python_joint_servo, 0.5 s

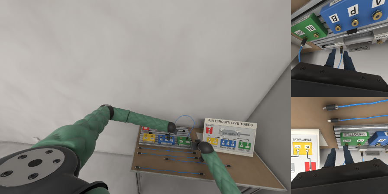R joints 18 22 -38 103 13 -66 9, 777 -68 121, 62 21 -76, -49 85 -17, 24. L joints 59 40 -90 101 23 -62 69, 813 139 133, 61 -2 -79, 15 98 10, 24. Torso joints 927. Base. Camera 141 47 906, 73 43 -53, 50 -86 0
right.servo_j([0.318, 0.383, -0.663, 1.805, 0.220, -1.143, 0.164])
right.gripper.move(0.024)
left.servo_j([1.025, 0.695, -1.577, 1.763, 0.403, -1.085, 1.203])
left.gripper.move(0.024)
torso.move(0.927)
base.move(0.000, 0.000, 0.000)

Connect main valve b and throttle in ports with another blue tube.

right.servo_j([0.473, 0.552, -0.791, 1.770, 0.507, -1.294, -0.242])
left.servo_j([1.132, 0.678, -1.682, 1.816, 0.743, -1.185, 0.844])
torso.move(0.928)
